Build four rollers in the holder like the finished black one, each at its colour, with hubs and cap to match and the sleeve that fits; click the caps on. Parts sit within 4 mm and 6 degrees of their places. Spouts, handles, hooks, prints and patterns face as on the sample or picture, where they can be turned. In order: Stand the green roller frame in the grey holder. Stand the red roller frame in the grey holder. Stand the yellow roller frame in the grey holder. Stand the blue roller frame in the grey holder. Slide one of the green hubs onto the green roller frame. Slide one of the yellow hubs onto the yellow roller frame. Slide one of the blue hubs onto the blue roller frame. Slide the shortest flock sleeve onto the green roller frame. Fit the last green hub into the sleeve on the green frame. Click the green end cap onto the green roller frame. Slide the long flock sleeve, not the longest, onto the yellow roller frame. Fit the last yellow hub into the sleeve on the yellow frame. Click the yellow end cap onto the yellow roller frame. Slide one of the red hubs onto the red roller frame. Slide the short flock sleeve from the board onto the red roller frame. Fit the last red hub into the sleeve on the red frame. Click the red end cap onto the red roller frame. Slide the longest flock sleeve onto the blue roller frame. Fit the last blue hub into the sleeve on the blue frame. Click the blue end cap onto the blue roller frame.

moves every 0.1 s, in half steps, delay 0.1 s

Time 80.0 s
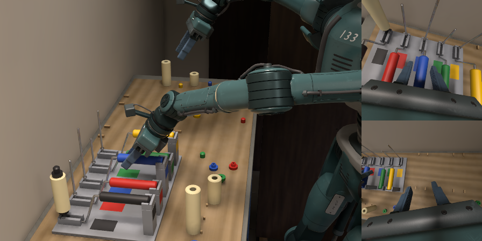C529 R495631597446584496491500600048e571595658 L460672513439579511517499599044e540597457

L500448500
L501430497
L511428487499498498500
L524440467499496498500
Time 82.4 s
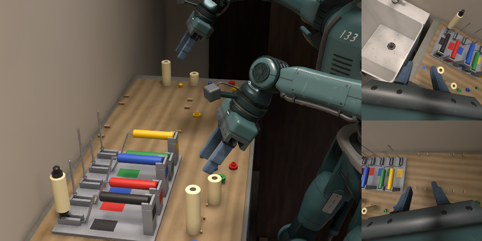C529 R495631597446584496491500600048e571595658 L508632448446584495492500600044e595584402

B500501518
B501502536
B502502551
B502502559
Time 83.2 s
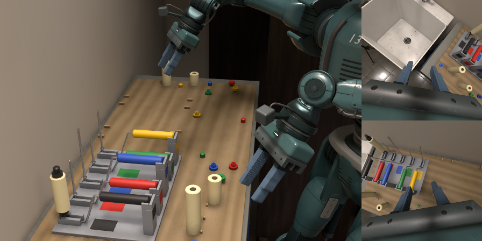C529 R483631565448584483469500595048e543595641 L530632422448584483469500595044e625584397

hold
hold
hold
hold
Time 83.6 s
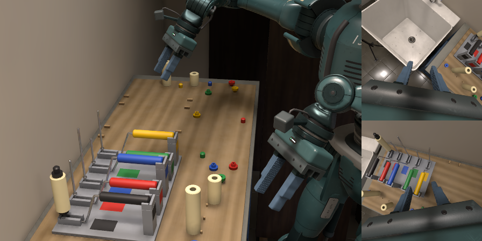C529 R482631559449584481466500594048e539595637 L534632419449584481466500594044e630584397

hold
R506508517500502500492
R514518538500506500500
R522530564500508500500
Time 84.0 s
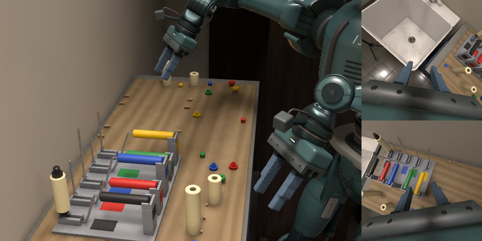C529 R482631560449584482466500594042e540595639 L534632418449584481466500594044e630584397

R528538581500512500500
R532542591500514500500
R533544592500512500500
R532544595500512500500
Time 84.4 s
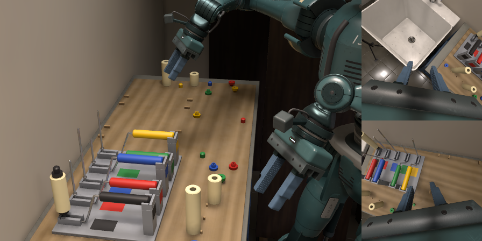C529 R488639576447584486474500597040e554601649 L534632419449584481466500594044e630584397

R532544595500514500500
R534544594502514499500e599520524
R534544594502512499500
R532544595500512500500
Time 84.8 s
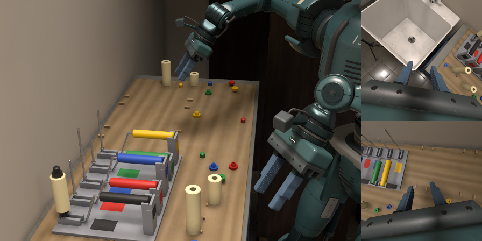C529 R496649597446584491483500599040e576605656 L534632419449584481466500594044e630584397

R532544595500514500500
R532544595500514500500
R534544594502514499500e580504493
R534544594502514499500e574506490
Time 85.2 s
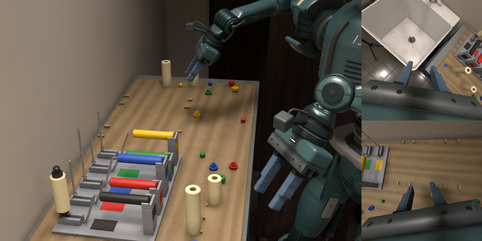C529 R503658617445584496493500600040e597606657 L534632419449584481466500594044e630584397

R534544594500514500500e564506486
R533546597500514500500
R532544595500512500500
R534544594500512500500
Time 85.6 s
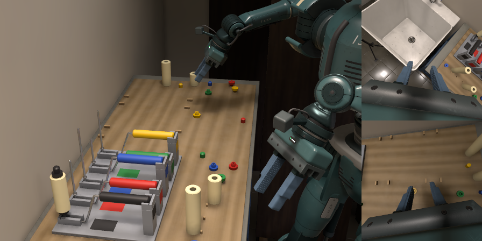C529 R511668638445584502503500600040e612607655 L534632418449584481466500594044e630584397

R534544594500514500500e533502489
R533542592500514500500e523508491
R530540587500512500500e513506494
R526532569502510499500e510502496
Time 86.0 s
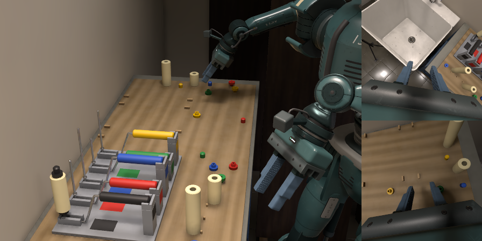C529 R518678658446584507513501599040e619607653 L534632418449584481466500594044e630584397

R518522548502508499500e508504498
R508510525500504500500
hold
R500500500
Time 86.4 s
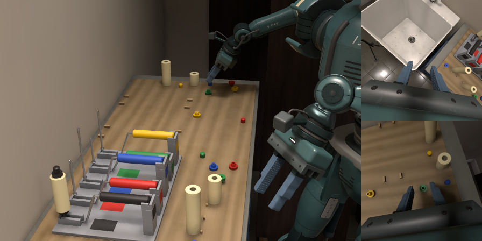C529 R522683669446584510518500598040e620608652 L534632419449584481466500594044e630585397

hold
R499502498500500500481
R495514499
R490530499
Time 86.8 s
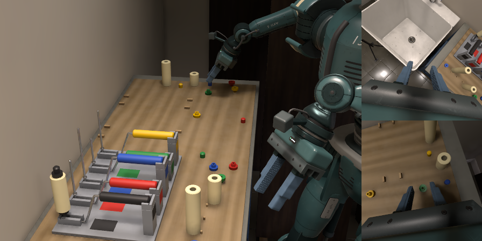C529 R522683669446584510518500598039e620608652 L534632418449584481466500594044e630585397

R490540499
R493540500
R496534500
R497528499
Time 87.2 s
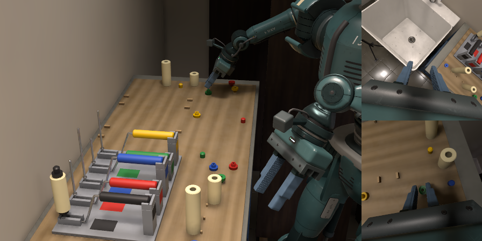C529 R520691669446584510518500598021e616610653 L534632419449584481466500594044e630585397

R500516500
hold
hold
R500500500500500500479
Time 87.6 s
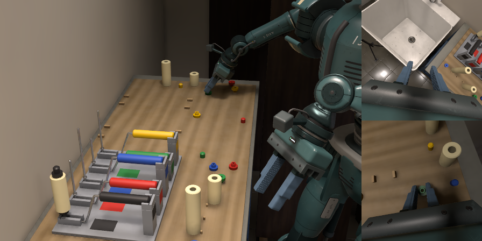C529 R520695669446584510518500598021e614612654 L534632419449584481466500594044e630585397

R500500500
hold
hold
R500496500
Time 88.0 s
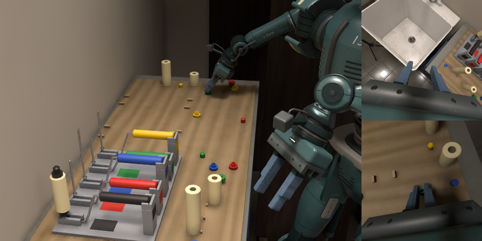C529 R520695669446584510518500598013e614612654 L534632419449584481466500594044e630585397

R500484500e508498498
R499470498e514494496
R495468491
R489472481
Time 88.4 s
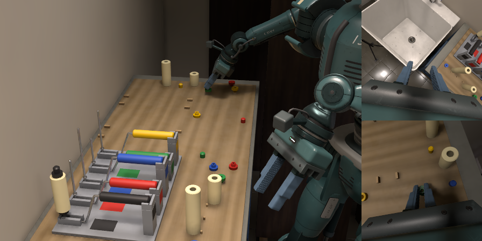C529 R520690668446584510518500598013e616611653 L534632419449584481466500594044e630584397

R474478457
R460482435
R451484420
R447482413e456524508
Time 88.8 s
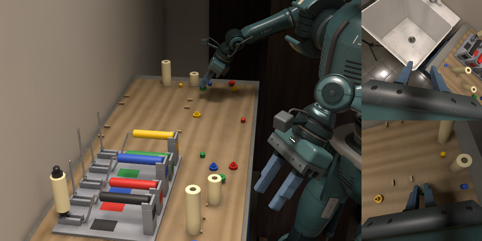C529 R513686658446584510518500598013e613611654 L534632419449584481466500594044e630584397

R446482411
R446480411
R447482410
R447482410
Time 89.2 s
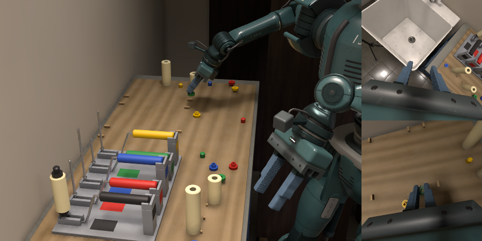C529 R502681639446584510518500598013e602615656 L534632419449584481466500594044e630584397

R447482413e402476504
R447482413498500501500e390458497
R447482410e387456487
R448482407e385464477
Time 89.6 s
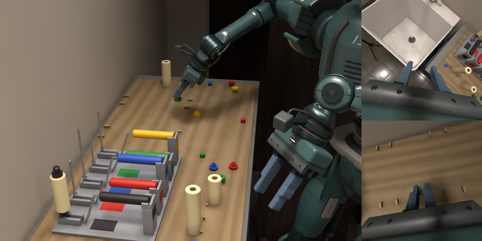C529 R490677620446584510518500598013e581610657 L534632419449584481466500594044e630584397

R447484410
R447484410
R448482412
R447480413
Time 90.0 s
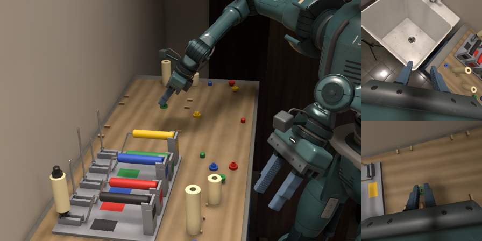C529 R478673601446584510519500598013e557604650 L534632419449584481466500594044e630584397

R447480413e415476437
R447480410
R448480412
R448482412
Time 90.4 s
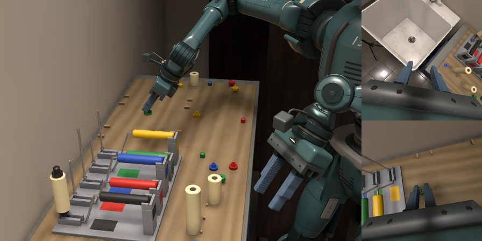C529 R466669582446584510519500598013e538599637 L534632419449584481466500594044e630585397

R447482413
R446482411
R447482410e451486413
R448482412
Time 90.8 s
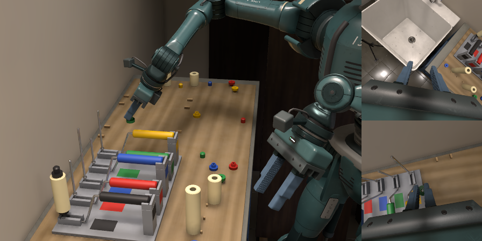C529 R455665563446584510519500598013e524597620 L534632419449584481466500594044e630585397

R447482413
R448484415
R454484425
R463488440
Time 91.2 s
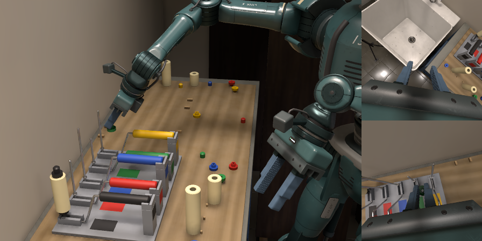C529 R443661544446584510519500598013e516596599 L534632418449584481466500594044e630584397

R469500465
R473512486
R485512498
R496504500500500500500
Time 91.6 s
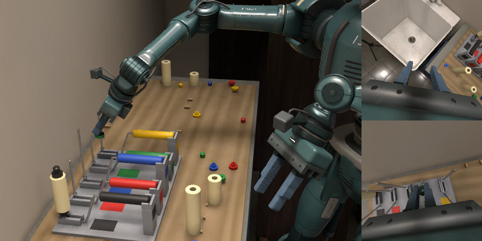C529 R437662538446584510519500598013e514598588 L534632418449584481466500594044e630584397

hold
hold
R498500501
R494500501
R492500502
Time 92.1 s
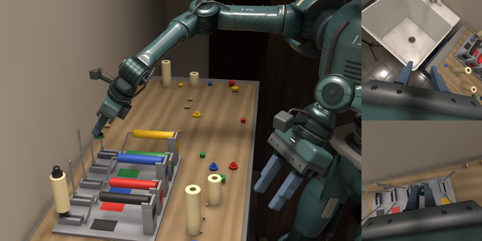C529 R437662538446584510519500598013e514599588 L534632418449584481466500594044e630584397

R491500501
R491500501
R492502502
R490502504
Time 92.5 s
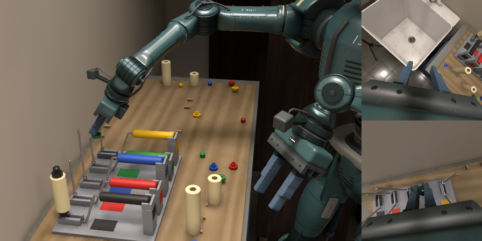C529 R435662538446584510519500598013e513599586 L534632418449584481466500594044e630584397

R490500504
R489500502
R490500504
R490502504
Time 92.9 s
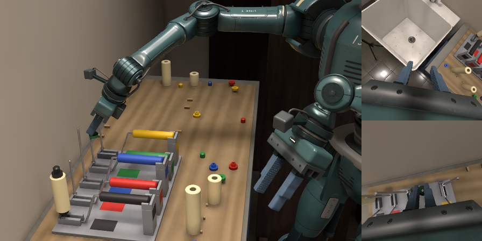C529 R433662539446584510519500598013e513600585 L534632419449584481466500594044e630584397

R491502501
R493504500
R496506500
R497508502
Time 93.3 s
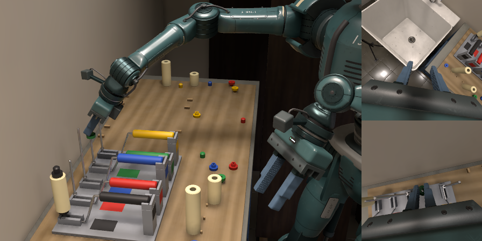C529 R431663539446584510519500598013e513601584 L534632419449584481466500594044e630584397

R498510501
R500510500
R500510500
R500510500
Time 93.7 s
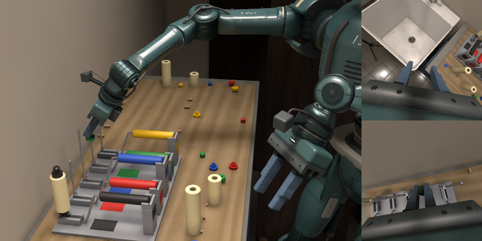C529 R430665539446584510518500598013e513602584 L534632419449584481466500594044e630584397

hold
R500502500
hold
hold
R500514500
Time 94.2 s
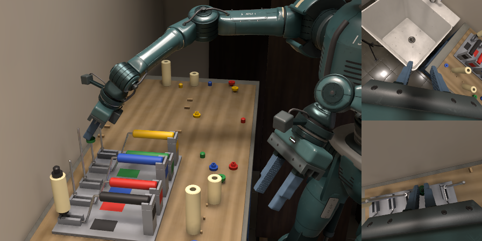C529 R430666539446583510519500598013e513603583 L534632419449584481466500594044e630584397

R500530500
R500548500
R503560501
R502554499
